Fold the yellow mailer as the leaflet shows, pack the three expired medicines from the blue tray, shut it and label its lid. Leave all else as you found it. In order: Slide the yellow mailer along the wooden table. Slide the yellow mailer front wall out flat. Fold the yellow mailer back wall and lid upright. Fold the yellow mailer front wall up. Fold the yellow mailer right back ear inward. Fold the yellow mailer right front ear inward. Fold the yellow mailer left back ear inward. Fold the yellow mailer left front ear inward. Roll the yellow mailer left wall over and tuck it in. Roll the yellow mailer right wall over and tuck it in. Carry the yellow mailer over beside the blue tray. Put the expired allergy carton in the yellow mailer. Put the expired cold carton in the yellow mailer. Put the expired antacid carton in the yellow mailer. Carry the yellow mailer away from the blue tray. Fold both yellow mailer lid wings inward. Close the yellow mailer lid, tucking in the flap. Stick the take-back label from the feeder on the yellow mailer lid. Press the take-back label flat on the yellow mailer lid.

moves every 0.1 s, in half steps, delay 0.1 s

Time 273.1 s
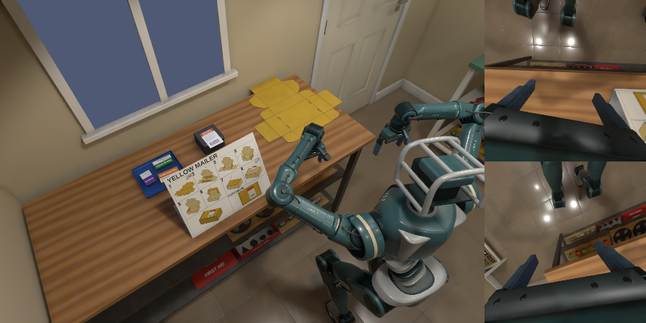C552 R645765467501600500408501461110e719722473 L563781459500600499408500460110e524737395

hold
B501499501
B502495503
B504490505
B506484507
B508479510
B510475512
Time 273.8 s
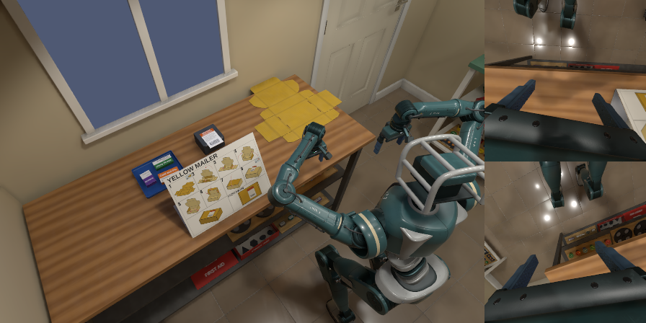C552 R647765470501600500409501459110e720722477 L565781461500600499409500459110e526737397

B511472514
B512470515
B513467516
B514465517
B515464518
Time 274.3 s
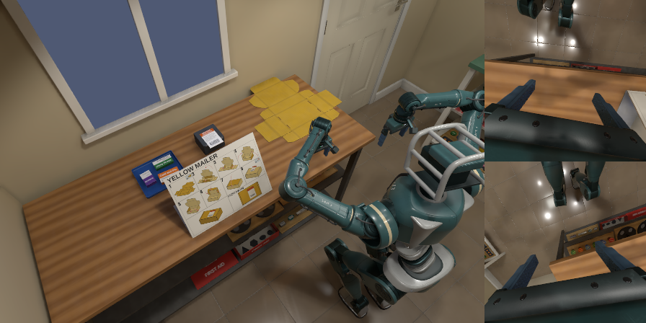C552 R654765481501600500411501454110e727722493 L572781469500600499411500454110e537737402

B515464518
B514464518
B514466517
B513468516
B512470515
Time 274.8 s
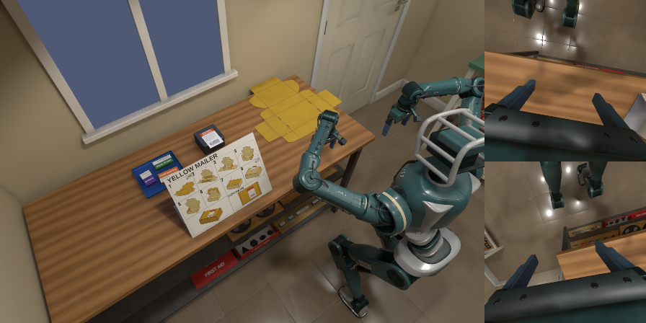C552 R661765497501600500414501449110e733722514 L581781479500600499415500448110e551737410

B511473513
B509477511
B507482509
B505487507
B503491505
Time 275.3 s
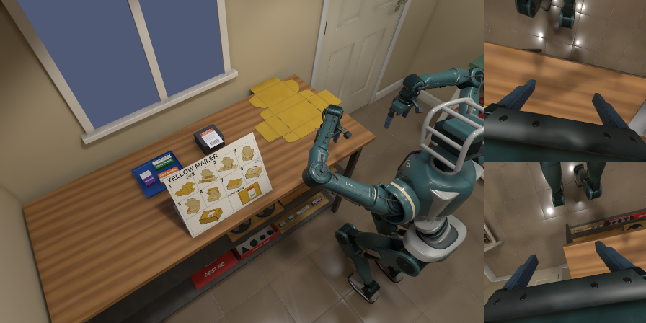C552 R666765508501600500417501445110e737722528 L586781486500600499417500444110e560737416

hold
hold
hold
hold
hold
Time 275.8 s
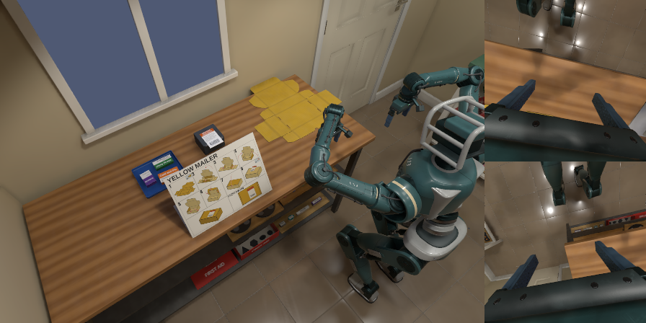C552 R667765510501600500417501444110e738722531 L587781487501600499418500443110e561737417

hold
L499500502
L494500509504502501500
L488500519509504506500
L482498529514506508500
L476496540520508510500
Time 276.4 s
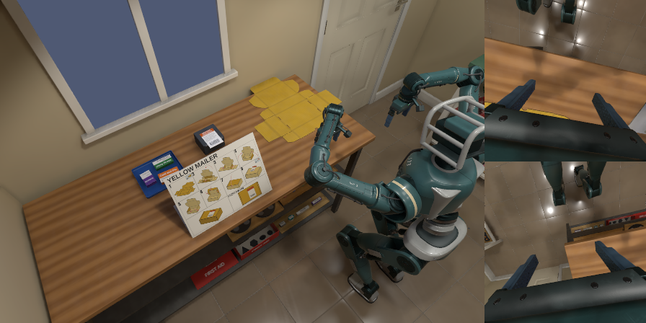C552 R667765510501600500417501444110e738722531 L586781489499600502417500445110e561738417

L469494550525510514500
L462490558527512517500e501498503
L456484567530516523500e501498503
L451474573534518529500e501498503
L447464578536522534500e501500503
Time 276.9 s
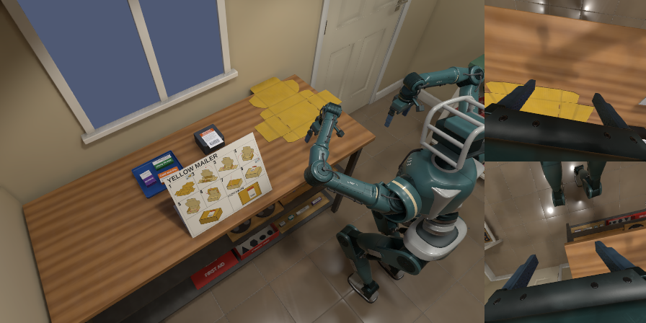C552 R667765510501600500417501444110e738722531 L577778504486596526411500454110e561738418

L441452582538526539500e499502502
L439442583538528545500e499504502
L441428582537532553500
L447416578536534560500
L453404574535536568500
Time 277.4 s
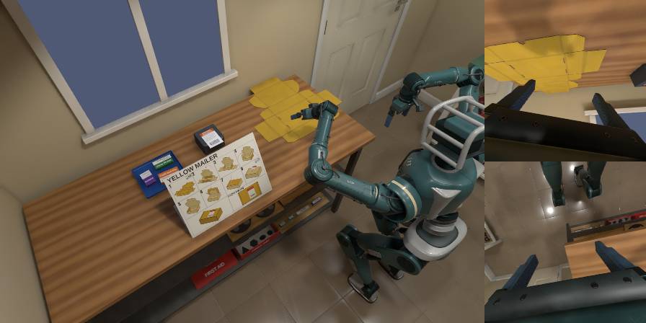C552 R667765510501600500417501444110e738722531 L561765526465571561406476474110e561738419

L464398568532536575500
L478394560528536582500
L494392553525536588500
L508396544521536594500
L526408536516534599500
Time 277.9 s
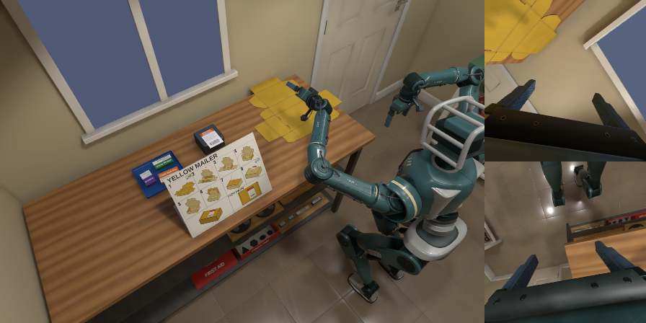C552 R667765510501600500417501444110e738722531 L553737544459520589437423488110e562739421

L541420532513534602500
L554438528507532606500
L560458522505530607500
L566482518502528608500
L563508514500526608500
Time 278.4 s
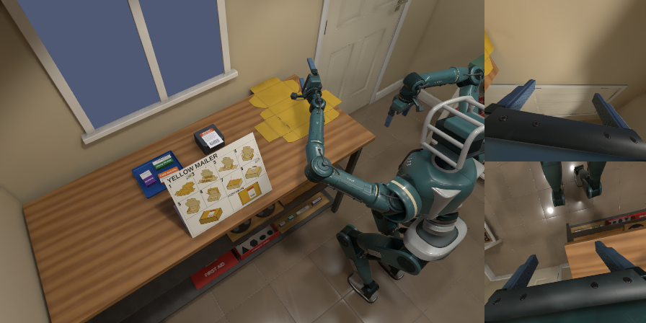C552 R667765510501600500417501444110e738722531 L565718552490483598525404486110e562739423

L558530512496524606500
L546550510491524604500
L534566507488522601500
L520580504486522595500e502508516
L506588500481522591500e503510514
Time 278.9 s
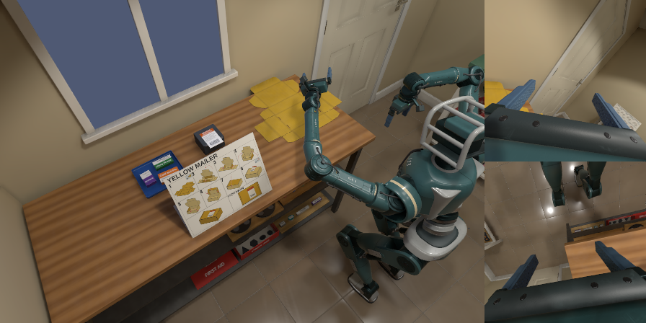C552 R667765510501600500417501444110e738722531 L579727555526498596591467475110e563741427

L488590497479520586500e505508515
L477590493477518579500e505508519
L468588489474518571500e506508517
L459582484472516564500e505506519
L456574480473516556500e506504517
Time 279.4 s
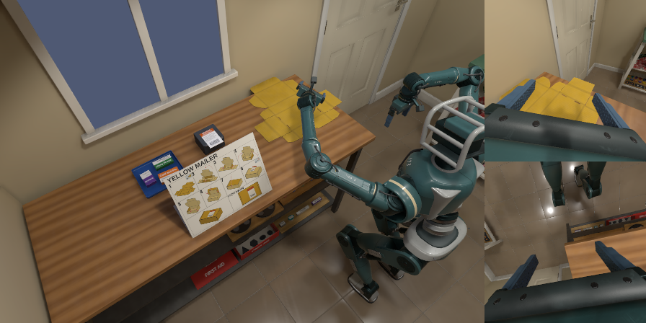C552 R667765510501600500417501444110e738722531 L576751554530540587583533456110e564744432

L454564480474514548500e506504517
L455556478475510542500e505504515
L461546478478508534500e504504512
L465536480481506527500e503504508
L473528483483506521500e504502506
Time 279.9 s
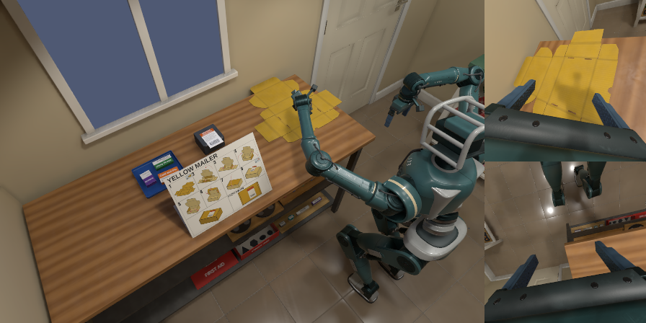C552 R667765510501600500417501444110e738722531 L564768548515569571557553437110e565746435

L479520487488504514500e503502503
L488512491492502510500e501502503
L495504496
hold
hold
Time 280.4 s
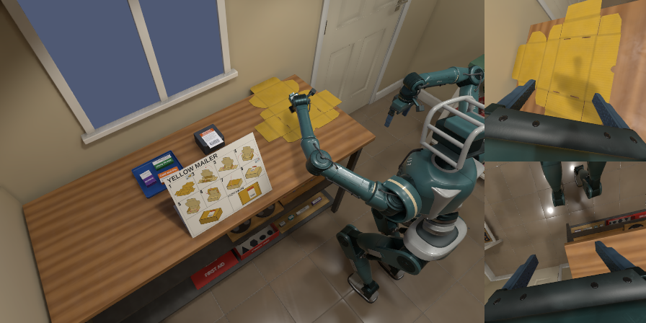C552 R667765510501600500417501444110e738722531 L559773545508577563548553430110e565746437

R475506520497514507490 L500502500500500500490
R448510538494528515480 L500504500500500500480
R438514546493532519500 L499508502
R440514547493532519481 L500508500500500500480
R440512547493532519500e487510506 L500506500
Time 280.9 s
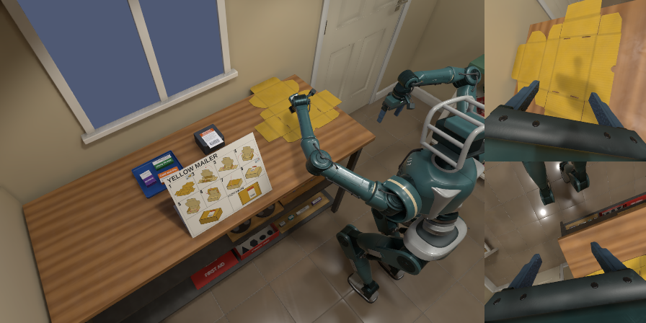C552 R658767517492600497410491458090e735724533 L559774545508577563548553430092e565747437

R438512546493532519489 L500506500500500500488
R438512546494534519500 L500506500
R440512547494534519488 L500506500500500500488
R440512547494532519500 L500506500
R440510547493532519488 L500506500500500500488
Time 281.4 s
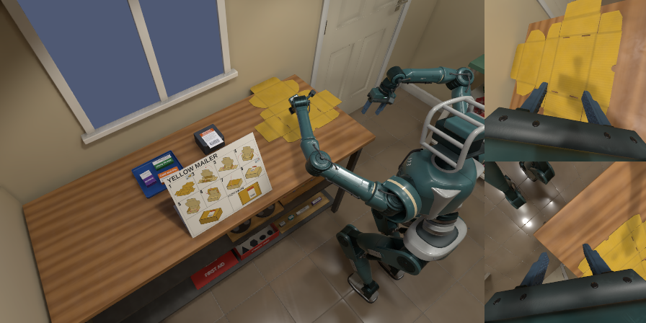C552 R642771530474596496404474489062e730728535 L559775545508577563548553430062e565748437

R440510547493532519500e477506504 L500506500
R440512547494534519489 L500506500500500500489
R440512547494534519500 L500506500
R441512550493532519489 L498506499500500500489
R441510550493532519500 L498506499
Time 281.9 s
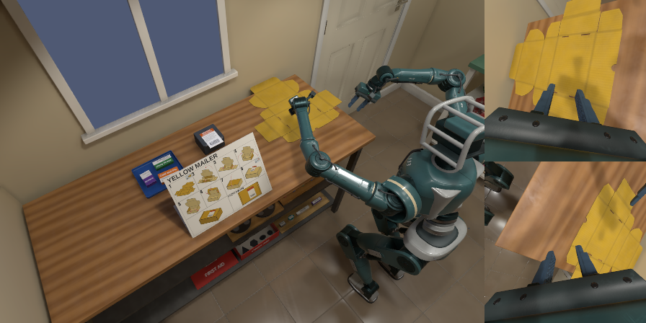C552 R625774543457590501412458520040e724731536 L559777546508577563548553430040e565748436

R441510550494532519489 L500506500500500500489
R442510548495532517500 L500506500
R441510550493532517491 L500506500500500500491
R441510550493534519500 L500506500
R444512549494534519488e459508494 L500506500500500500488
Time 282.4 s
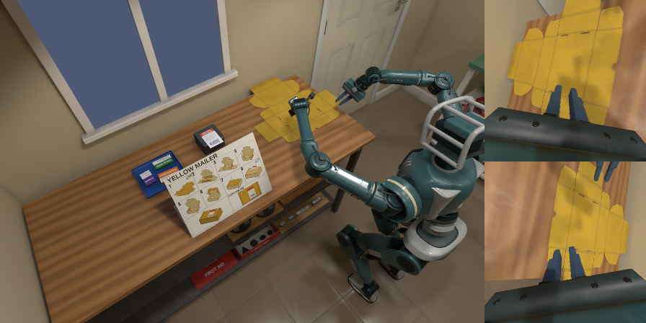C552 R609777556445583510430447548012e714735537 L559779545508577563548553430012e564749436

R447510546495530517500e460508493 L500506500
R451508541494526515500e460510493 L501506498
R467506528496518511500
R484502513500510506500 L500502500
R496502505
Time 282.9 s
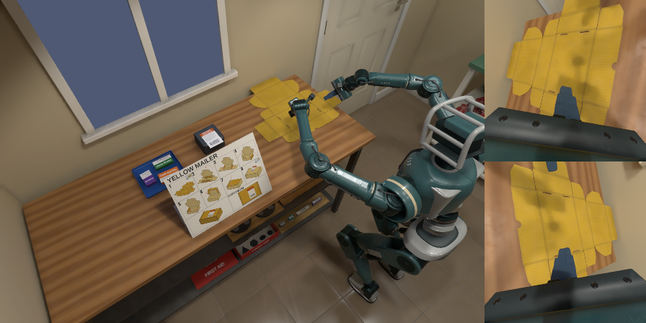C552 R596780568438575521452442566000e703738536 L559780545508577563548553430000e564749436

R497500501
hold
hold
R476524529502502501500 L484528528
R454548557 L468556554502500501500
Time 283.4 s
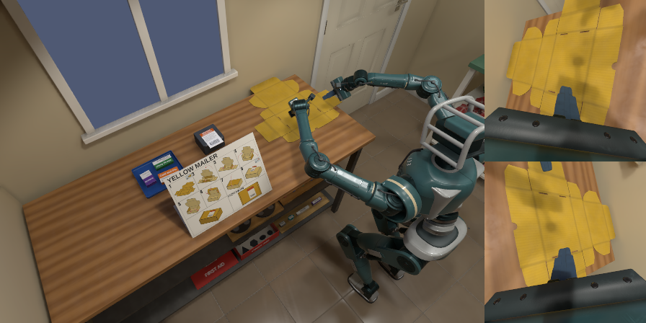C552 R596780568437574523454441566000e703738535 L559780545508577563548553430000e564749436

R454574557504502501500 L471578551
R469580539 L481576531501498503500
R486574520504500501500 L492566514
R494566509 L496558505
R497546501 L500542500
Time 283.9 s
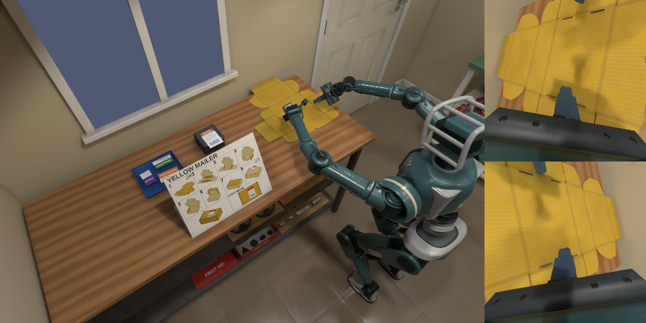C552 R587798579437573525455439565000e689753533 L553798555506577564548554430000e569759447

R500528500 L501526498
R500522500 L501520498
R500522500 L500520500
R500512500 L500518500
hold
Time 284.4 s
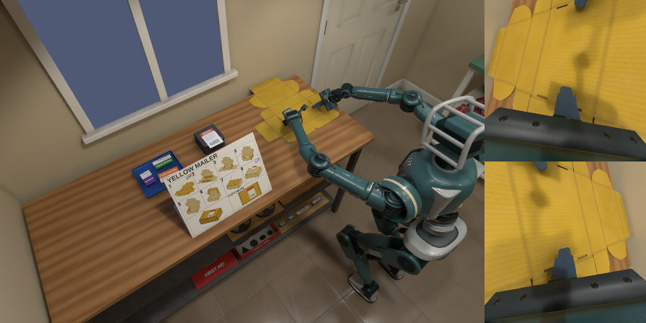C552 R586807579437573526455438565000e689757534 L553805555506576565548555431000e569763446

R499502502
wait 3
R497504501
hold
hold
R522502478500502500500 L524514477
R546502454 L551512454
R562504443 L568514439498502499500e463478431
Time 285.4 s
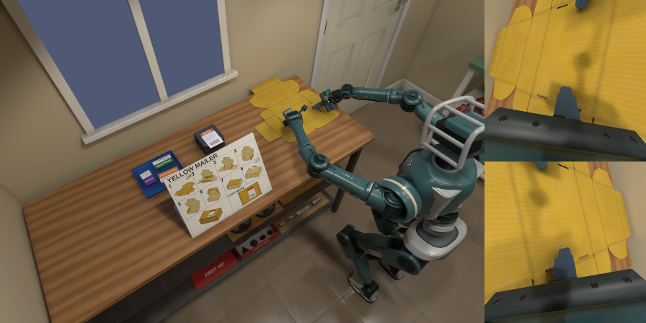C552 R588807578437573526456438565000e692756535 L554805554505575565548556432000e567763444

R560504442e565442511 L567516441
R560506442 L567516441
R560506442 L568514439
R560506442 L568514439
R560508442 L567514441
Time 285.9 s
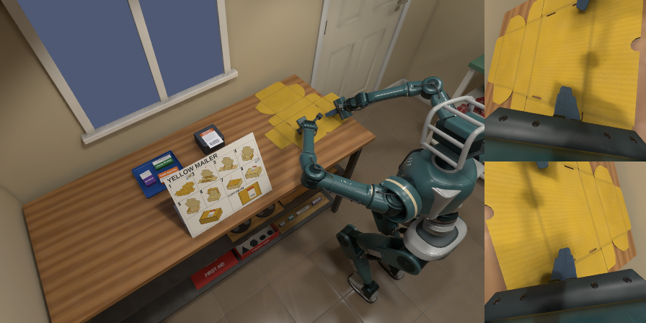C552 R604807562436572527456438565000e709741538 L571805538505575566547556432000e559756427

R560508442 L564512442
R560508442501500498500e549486500 L565512440
R561510445e548492500 L565512440
R562510443e549500502 L565510440497502497500e496492473
R562510443e549504502 L564508442e497492475
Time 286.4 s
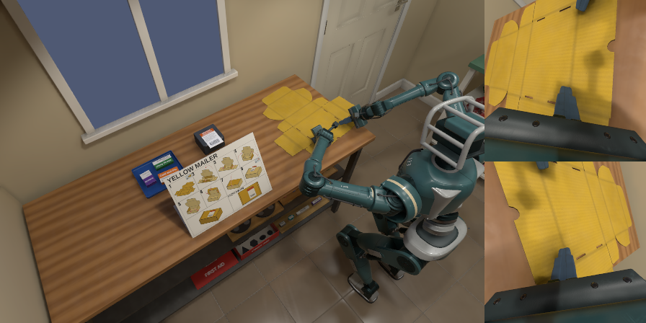C552 R621807546436572527457437564000e724736539 L587805523505576565547556431000e557754417

R560512442e545506501 L564508442e497496480
R560512442e542504497 L564508442
R562514441 L564506442
R558512446 L560506446
R551512454 L553506452
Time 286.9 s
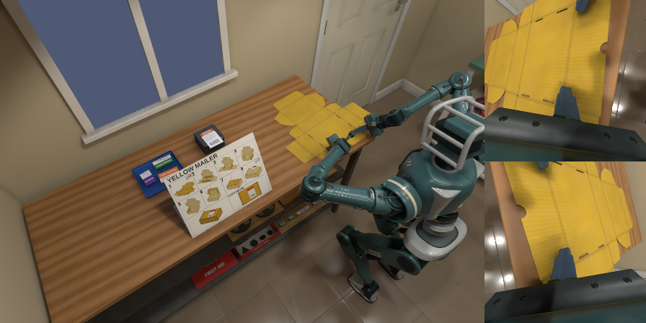C552 R637807531436571528457437564000e737737538 L603805507506576565547555431000e556753410

R535514467 L537506467
R518514481 L520506482
R507512492 L509506493
hold
hold
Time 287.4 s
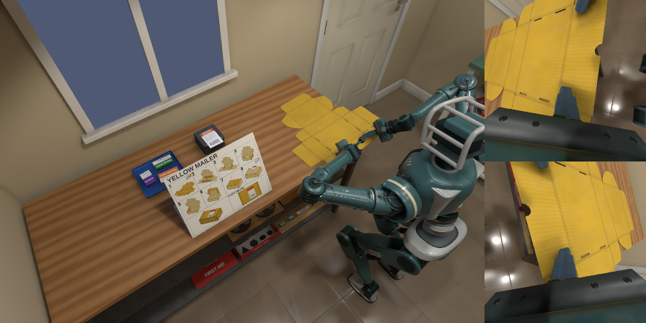C552 R644807523436572527457437564000e743739538 L611806500506576565547555431000e556753410

hold
R511512472488500482500e477470493 L507504481493506497500
R521514448480500468500e461452489 L513504462488510493500
R523514438479498466500e458452486 L513506456486512492500
R522514444480498470500e464464488 L511506461487510495500
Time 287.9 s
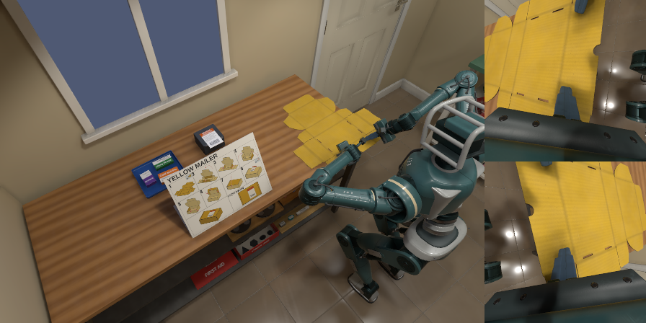C552 R647807517446581521450448569000e740733536 L613806495511579560545550426000e556752407

R516514461485500479500e473480493 L509506473491506496500
R504510478492500488500e481490499 L503504486494504498500
hold
hold
hold
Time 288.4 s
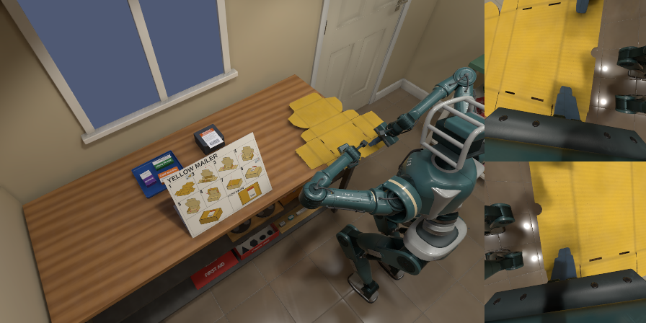C552 R650809510457589514444461573000e734728534 L614806490516582555542545421000e556752403

R498502499 L500500500
R497496503499498502500 L499498502
R496474509501496507500 L499494504500498500500
R492458520502496512500 L498488506502496501500
R489462532496496516500 L498486506501496503500
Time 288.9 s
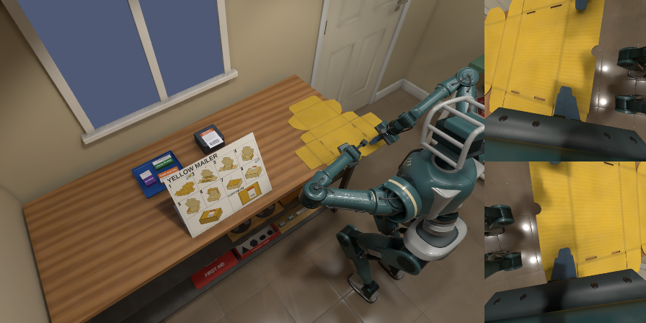C552 R650805511454587514444459572000e736728534 L614805490515582555543545422000e556752403

R489474543488498519500 L498488506499496502500
R489488554477502519500 L500488506500496500500
R486496563472504521500e552548506 L502486505502496501500e502486505
R485498569470504520500 L503486503500496500500e502484505
R487496577470504520500 L506486502499498497500
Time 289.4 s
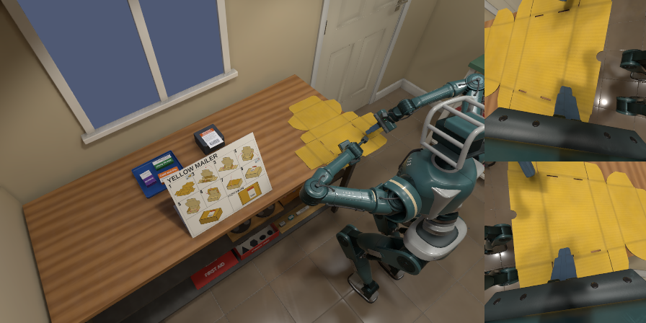C552 R646801525439579500452463579000e751737535 L614801492512582556546546424000e556749405

R486496585470504520500 L507486503499498493500
R483498590470504520500 L510486502497500492500
R483498597470504520500 L514488501495500491500
R484498599472506521500 L516488502495500491500
R484500599473504519500 L518488503497500490500
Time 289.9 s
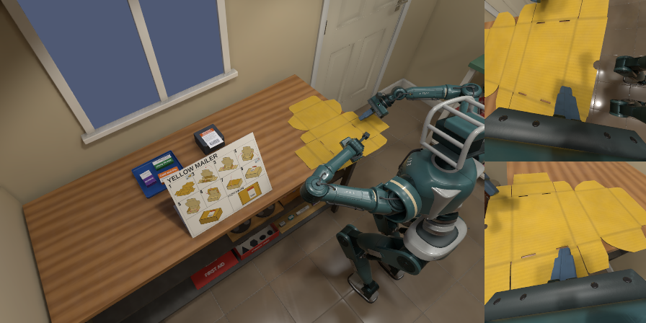C552 R642800549425564482461479590000e755753538 L617798492517583554549540423000e557747406

R483500601474504517500 L519488501497500490500
R483500603476504516500 L522490500496500490500
R483502601479504515500 L524490499497500492500
R484504595481504514500e422530516 L526492500497500492500
R487504581485504511500 L522496498497500492500
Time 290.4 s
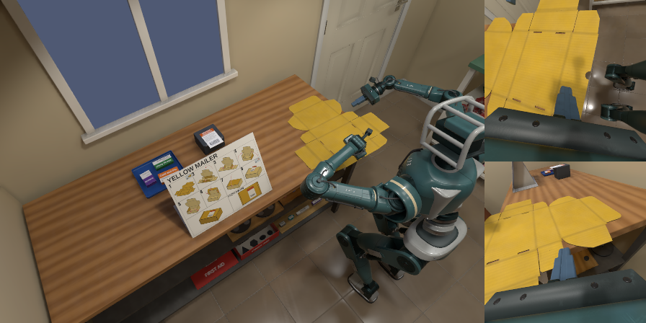C552 R638801576416546472466495594000e743765542 L623794492524583551553534422000e557746409

R493502551491504507500 L513498499
R497500525494502504500 L507498499
R500500511
hold
hold
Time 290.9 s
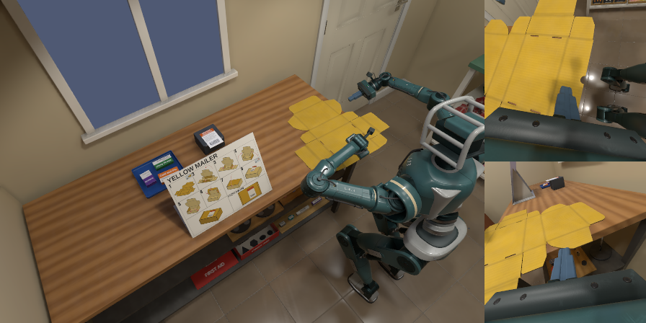C552 R636801586413540470467500595000e730770544 L626794492526582550554531421000e558745411

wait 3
R502498501
hold
hold
R501502496500502500500 L520540497500506500500
R501502492500504500500 L539574494501512498500e499524534
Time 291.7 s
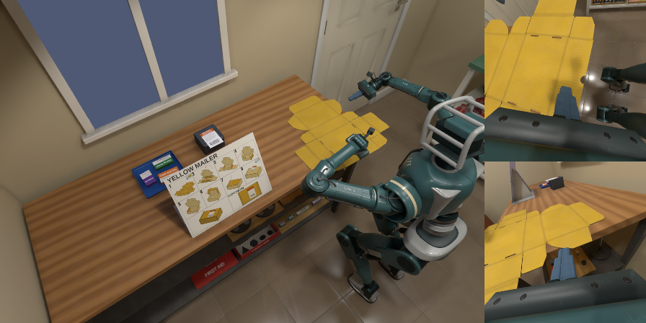C552 R637801586413540470468500595000e730769544 L626794492526582550554531421000e558745411

R502504490500504500500 L530568495
R502504490 L510544497500504500500
R502504490499502502500 L499534502
R497504492 L497530503
R478502489499500502500 L497520503
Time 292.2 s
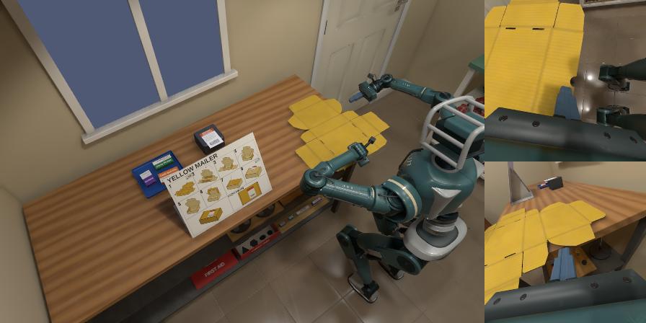C552 R637802584412539473470500596000e735769543 L631809491529582549549531418000e557751417

R455500484499496504500
R443500481499494504500
R443500481499492504500
R445498482499492504500
R448498484499494504500 L500498500499498502500
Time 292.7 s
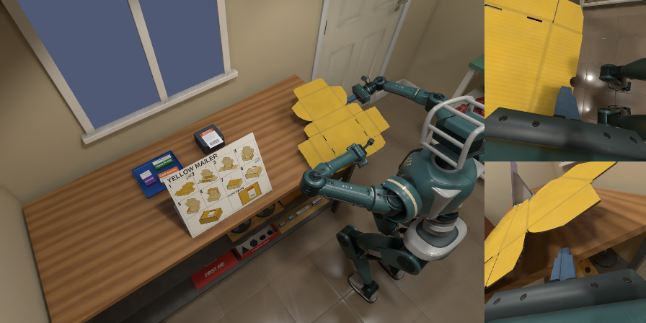C552 R626802580412536469467500594000e727771544 L631811492529582549549531418000e557753417

R468498489499498504500 L499478504504498506500
R488498497 L497456514508498512500
R500496500 L491444539511496515500e515458523
R500494500 L485448565513496516500e518458535
R499494502 L477466579513496516500
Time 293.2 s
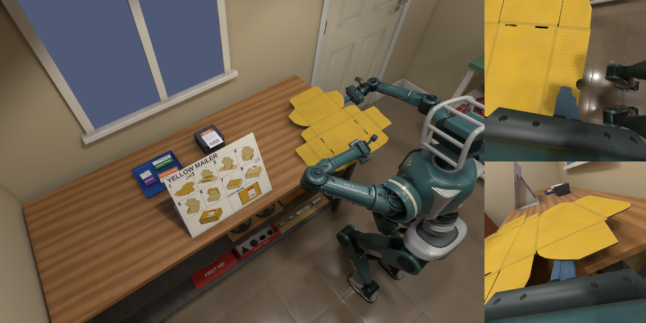C552 R619801577412534466464500593000e720772543 L630805494524582553548537420000e559747419

R497496501499500502500 L471484583513498516500
R498496499 L476504566512498513500
R498496499 L484520541511498511500
R500494500 L491528518
R500494500 L496528505
